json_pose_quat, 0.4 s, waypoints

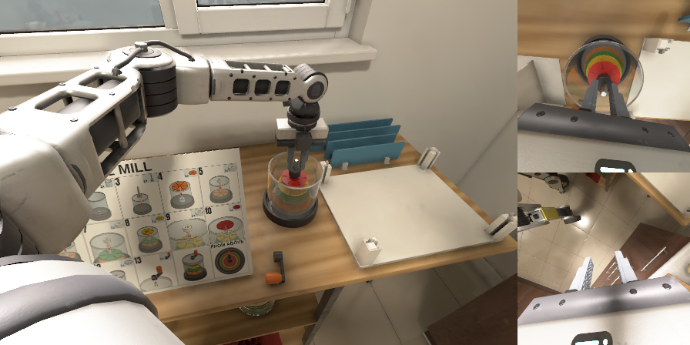R 349 -250 1138, 0 0 -100, 100 0 0, 41. L 544 225 955, 0 0 -100, 59 -80 0, 21. Base. Head 34 43. Camera 108 46 1357, 61 41 -68, 56 -83 0
{"right": {"position": [0.349, -0.250, 1.138], "rotation": [0.001, -0.707, -0.707, -0.002], "gripper": 0.041}, "left": {"position": [0.544, 0.225, 0.955], "rotation": [0.001, -0.950, -0.313, 0.000], "gripper": 0.021}, "base": [0.000, 0.000, 0.000], "head": [0.592, 0.753]}

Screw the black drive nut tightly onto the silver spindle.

{"right": {"position": [0.349, -0.250, 1.137], "rotation": [0.001, -0.707, -0.707, -0.001]}, "left": {"position": [0.543, 0.225, 0.954], "rotation": [0.000, -0.695, -0.719, 0.000]}, "head": [0.591, 0.753]}
